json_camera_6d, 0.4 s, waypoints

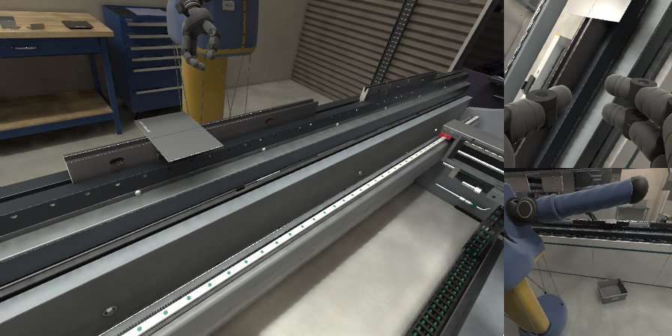R -151 -346 844, 23 94 -25, -81 33 49, 30, tips 0 -27 176, 15 25 178, -15 25 178. Camera 1421, 14 -79 -60
{"arm": {"position": [-0.151, -0.346, 0.844], "rotation": [-0.540, -0.089, -0.837, -0.810, 0.325, 0.488], "gripper": 0.030, "thumb": [0.000, -0.027, 0.176], "index": [0.015, 0.025, 0.178], "middle": [-0.015, 0.025, 0.178]}}

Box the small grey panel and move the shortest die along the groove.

{"arm": {"position": [-0.268, -0.259, 0.770], "rotation": [-0.801, 0.125, -0.585, -0.482, 0.445, 0.755], "gripper": 0.031, "thumb": [0.000, -0.027, 0.176], "index": [0.015, 0.025, 0.178], "middle": [-0.015, 0.025, 0.178]}}
